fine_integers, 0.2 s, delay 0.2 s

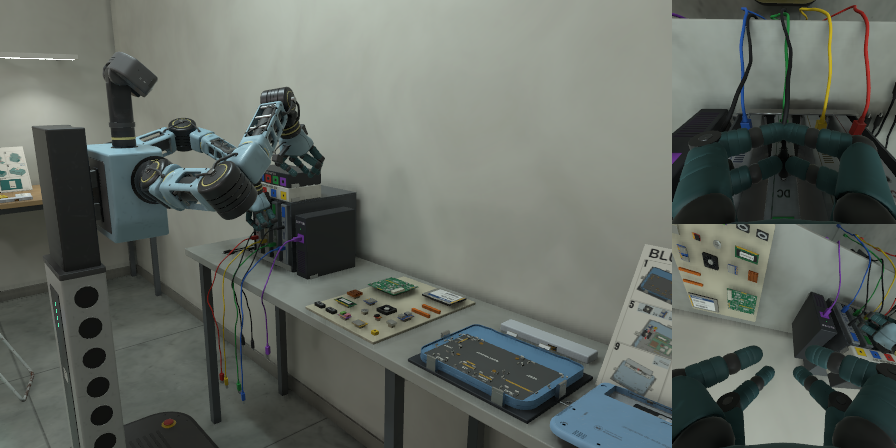R 418 -333 1122, 50 18 -85, -34 94 1, 36, tips 19 -26 111, 19 26 111, -19 18 131, -19 -19 131. L 469 1 890, 20 0 -98, 0 100 0, 0, tips 19 5 108, 19 -5 108, -19 -9 108, -19 9 108. Base. Camera -377 -1464 1324, 60 76 -24, 78 -62 -1
41783,-33291,112151,-4426,25525,1347,3635,1856,-2617,11055,1857,2639,11073,-1857,1800,13081,-1857,-1866,13137,46905,127,88967,-62,29383,-11,0,1857,472,10757,1857,-518,10791,-1857,-913,10792,-1857,907,10755,0,0,0

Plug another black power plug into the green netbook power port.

41795,-33307,112138,-4426,25532,1354,3649,1855,-2630,11061,1857,2660,11081,-1857,1789,13086,-1857,-1875,13101,47411,114,89185,-9,29344,-12,0,1857,-1020,9311,1857,1548,8390,-1857,1281,8375,-1857,-1243,8410,4,0,0
